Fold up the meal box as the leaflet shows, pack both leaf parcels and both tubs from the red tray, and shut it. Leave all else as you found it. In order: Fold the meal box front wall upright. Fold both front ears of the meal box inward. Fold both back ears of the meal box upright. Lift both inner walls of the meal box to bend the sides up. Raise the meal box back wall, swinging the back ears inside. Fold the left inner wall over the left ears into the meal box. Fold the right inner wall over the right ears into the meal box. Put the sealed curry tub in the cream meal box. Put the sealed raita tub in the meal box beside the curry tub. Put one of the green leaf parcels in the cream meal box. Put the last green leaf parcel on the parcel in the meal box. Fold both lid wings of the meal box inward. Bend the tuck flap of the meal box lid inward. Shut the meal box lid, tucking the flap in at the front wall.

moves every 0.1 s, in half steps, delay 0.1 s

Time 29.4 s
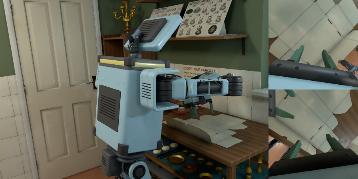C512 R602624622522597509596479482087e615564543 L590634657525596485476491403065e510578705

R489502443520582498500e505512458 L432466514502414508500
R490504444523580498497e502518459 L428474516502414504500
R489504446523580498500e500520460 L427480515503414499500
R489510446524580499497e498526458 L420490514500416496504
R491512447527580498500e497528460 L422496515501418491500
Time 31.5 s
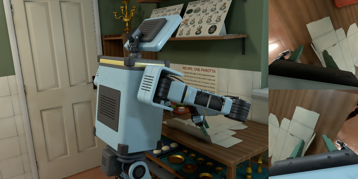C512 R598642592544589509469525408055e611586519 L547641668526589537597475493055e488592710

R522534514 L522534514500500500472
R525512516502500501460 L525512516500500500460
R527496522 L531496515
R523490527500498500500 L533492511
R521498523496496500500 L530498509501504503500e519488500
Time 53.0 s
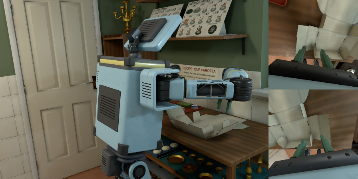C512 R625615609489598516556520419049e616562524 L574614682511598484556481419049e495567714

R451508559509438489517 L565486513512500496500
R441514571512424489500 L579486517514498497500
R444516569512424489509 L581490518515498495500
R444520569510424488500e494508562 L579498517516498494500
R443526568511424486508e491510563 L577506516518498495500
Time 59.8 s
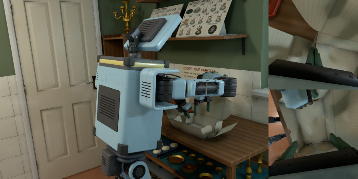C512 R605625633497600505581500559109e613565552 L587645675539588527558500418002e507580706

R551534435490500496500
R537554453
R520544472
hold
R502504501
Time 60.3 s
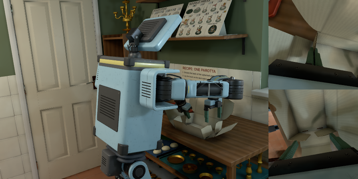C512 R615633620499600500581501559109e615567543 L587645675539588528558500418002e507580706

hold
R500504500
R498510496500502500500
R494516494500504500500
R493518493500504500500
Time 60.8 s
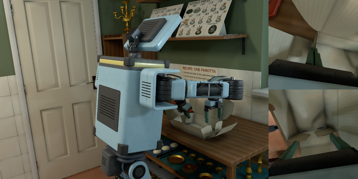C512 R614634619500600500581501558109e615568543 L587645675539588527558500418002e507580706

R494518494500504500500
R495522497
R498522499
R502518501
R502518501
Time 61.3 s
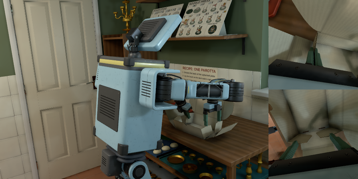C512 R613637618499600499583501556109e614569543 L587645675539588527558500418002e507580706

R502518501501500498500
R503516502 L497516493497502505512
hold
hold
hold
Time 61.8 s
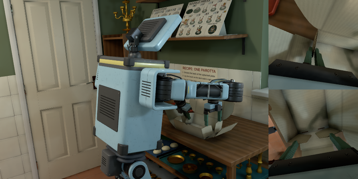C512 R614638619500600500582501557109e614570543 L586647674537589527557500418014e507581705

L500492500
L500454500
R497516498500500500488 L500408500
R495518497 L499386502498500499500e495440518
R495520497500500500478 L493388507496500500500e487440520
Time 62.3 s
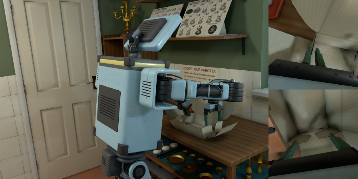C512 R614638619500600500583500557098e614570543 L586634674538589526557500418014e507573708

R497522498 L474404526494500498500e461450528
R497520501500500500487 L453424548494500498500e432460537
R494524501 L434456567494500498500e408476541
R495522504500500500496 L425486578496500500497e391490538
R494524501 L421506580496500500500e384498530
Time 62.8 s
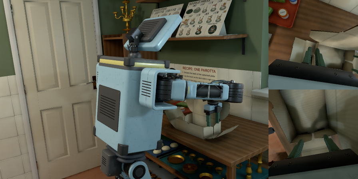C512 R613640619500600500583499556066e614571543 L575614685540589521557495418014e487564717

L423518577494500498500e383500521
R497524498 L436550564494500498500
L456570548496502500500
L477554526
hold
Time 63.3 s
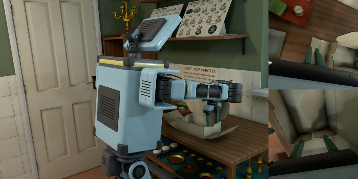C512 R613640620501600501583499556065e614571544 L558624702540590517556490418011e465567720

hold
L502500501500498500500
hold
hold
hold
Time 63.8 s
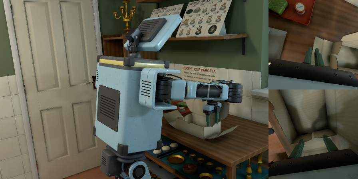C512 R613640620501600501583499556065e614571544 L558625702541590517556490418011e465567720

hold
L503502499
L503504499
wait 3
L488544519497500498500
L478594531493500496505
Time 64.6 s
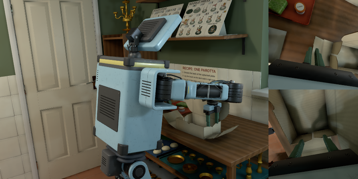C512 R613640620501600501583499556065e614571544 L558626702541590517556490418011e463568720

L487638518490500494500
L508644491488500490510e513552491
L518598471
L525534464497500498506
L530504457
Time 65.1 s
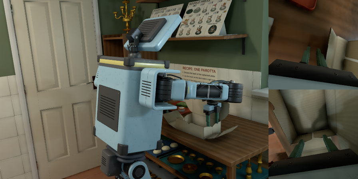C512 R613640620501600501582499557065e614571544 L557654702546588511556480420027e465578718

L530502457500500500506
L528504456
L524500458502502501503
L522482469
L522466469499502497506
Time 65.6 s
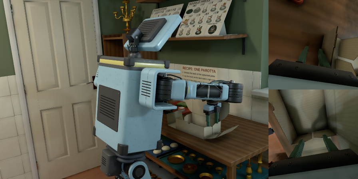C512 R613640620501600501582498557065e614571544 L563654694545589511557481420034e473581717

L521456475
L518456476499502497509
L519458474
L521464471498502499509e523486501
L522466469
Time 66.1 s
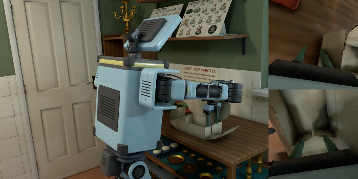C512 R613640620500600500583500557065e614571544 L566642689546588511557480420053e476578717

L522472469500502500506
L523474467
L524478466
L525482464
L527488465
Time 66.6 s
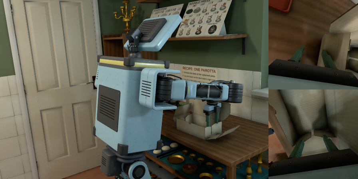C512 R613640620501600501582498557065e614571544 L572635681546588510556480419060e484577716

L527502465
L527516465
L520530472e530514486
L516538479e526514486
L512548484507500507500
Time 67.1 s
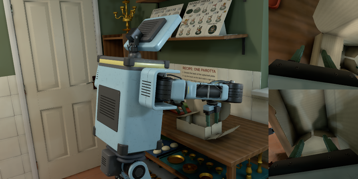C512 R613640620501600501582498557065e614571544 L577637673547588510556480419060e492579713

L507558488515500514489
L505556496523500517500
L503550499525500516460
L501540498516500512500
L496538507508498510471
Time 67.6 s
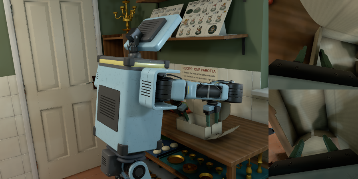C512 R613640620501600502582498557065e614571544 L581647668539589523556496417030e504584706

L489538517
hold
hold
L489524514
L490512508
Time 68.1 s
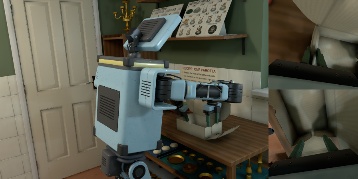C512 R613640620501600502583498556065e614571544 L581647667539589523556497417020e504584706

L491500506
L491492506503498507500e509486501
L493490507
hold
hold
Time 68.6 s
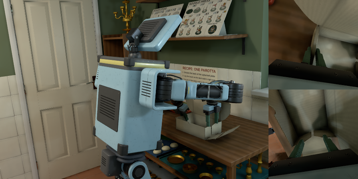C512 R613640620501600501582498557065e614571544 L580645668537590523558497419015e505583706

hold
L498502503504502505532
hold
hold
hold
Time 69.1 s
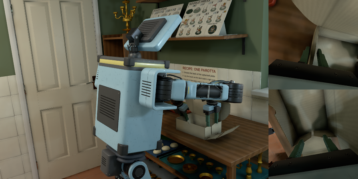C512 R613640620501600501582498557065e614571544 L580645668536590525558499418041e505582706

L502506501
L503518499
L504532498
L504536498
L503532499500500500503
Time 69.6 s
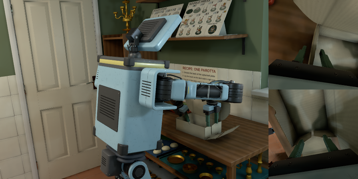C512 R613640620501600501582498557065e614571544 L580649668535590525557500418046e506585705

L499522502
hold
hold
L502502501500500500484
hold
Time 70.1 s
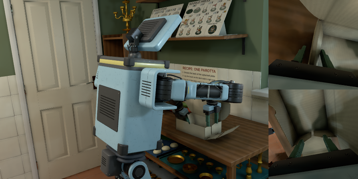C512 R613640620501600501582498557065e614571544 L580652668536590525557500418049e506586704

hold
hold
L502502501500500500481
L502498501
L500496504
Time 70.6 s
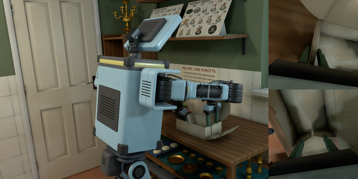C512 R613640620501600502582498557065e614571544 L580652667536590525557499418019e505586704

L501496503
hold
hold
L502500501502500501492
hold
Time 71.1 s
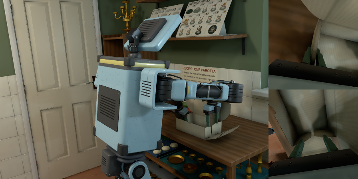C512 R613640620501600501582498557065e614571543 L580651668536590525557499418016e505586704

hold
L504500498
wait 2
R500508496
R500488496
R499458497
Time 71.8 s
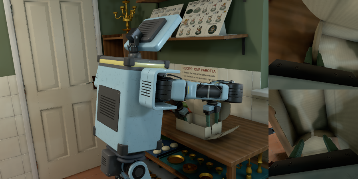C512 R613640620501600501582499557066e614571543 L580652668535590526558501418009e506586704

R501430498500502500500e503460495
R503422495501512498500e506454487
R509426486505524496500e506460475
R521440471510542495500
R534446458514556492491
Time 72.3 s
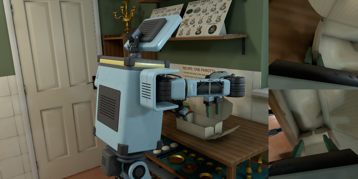C512 R614622618503600503589496546066e616561537 L580651668536590525557500418009e506586704

R540472445516564494500
R543486440520566494488
R547498437521564497500
R548500436523564498488
R546504435524564499500e482504413
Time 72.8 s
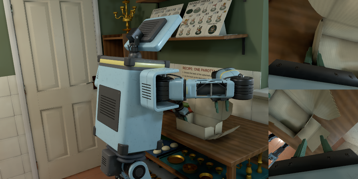C512 R626615602514598516598488486039e615561514 L580651668536590526557501418009e506586704

R545504436526564500489e477502417
R544514438527564503500
R541526443528562504489
R535550456529562507500
R523558474529556507500
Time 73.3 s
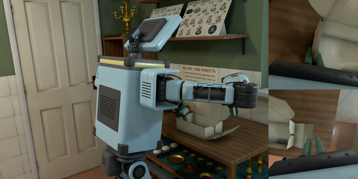C512 R638619586526592528573500432011e608565494 L580651668536590526557501418009e506586704

R510542488518534505500
R502514497506512502500
hold
hold
hold
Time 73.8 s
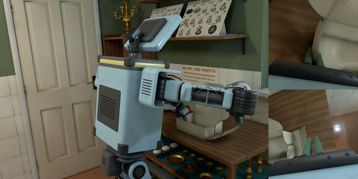C512 R640626584530590532557510418011e606567491 L580651668536590526557501418009e506586704

hold
R500502500
R500504500
hold
hold
hold
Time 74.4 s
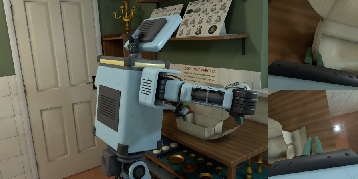C512 R640626584530590532557510419011e606567491 L580651668536590526557501418009e506586704

R493544500503502502500
R487590501507504504505
R485618509510502506500e498540511
R484612518512500507508
R480574528508500505500
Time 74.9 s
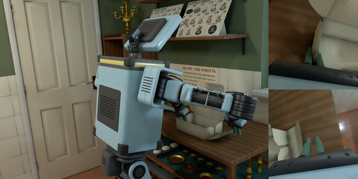C512 R637648586527589537555518419023e606575494 L580651668536590526557501418009e506586704

R476528534503500502507
R474500538
R472498537500500500506
R476490534
R482480529500502500507
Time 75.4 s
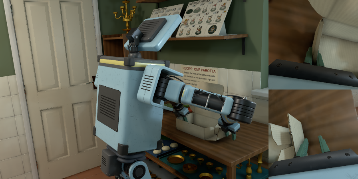C512 R631650594526589539555520419035e607579500 L580652668535590526558501418009e506586704

R480470528
R479466529501498498510 L504500493498502499500
R479468529
R478472531500498500509e511490524
R478474531
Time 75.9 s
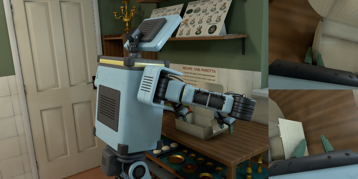C512 R627640601526588539554520419058e609577504 L580652669535590526558501418009e505586705

R478476531
R477480533
R476486534
R476494537
R476502537500500500503
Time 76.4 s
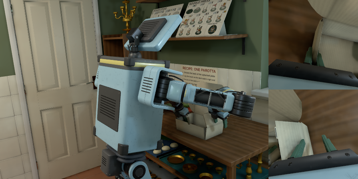C512 R620636610526588539555520419059e612577512 L580652668536590525557500418009e506586704

R479514534500500500503
R478524531
R479536525498498499500
R483550520493498496497e501520536
R487562513484500492500
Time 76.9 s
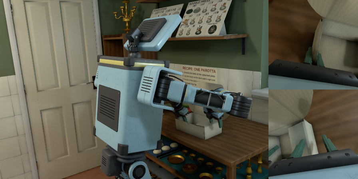C512 R617638616529588539555518418058e612580519 L580652669535590526558501419009e505586704

R487578509473500487495
R505504503500500500500 L505504503500500500500
R504504505500500500504 L505502503
hold
hold
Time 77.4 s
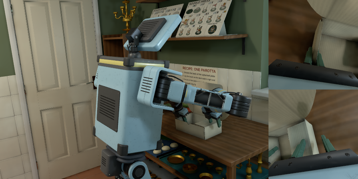C512 R616638617531587538555516418055e613580521 L580652669535590526559501419009e505586705

hold
hold
hold
R503506499
hold
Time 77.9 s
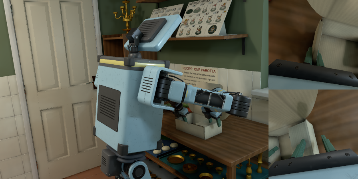C512 R616638618532587537555515418055e613580522 L580652669535590526558501419009e505586705

hold
hold
hold
hold
hold
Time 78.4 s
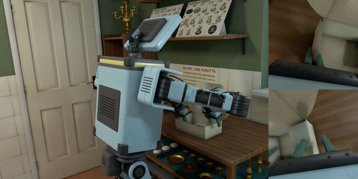C512 R617638618532587537555515418055e613580522 L580652669535590526558501419009e505586705

hold
hold
L498512499499502502500
L497520501
L494530501
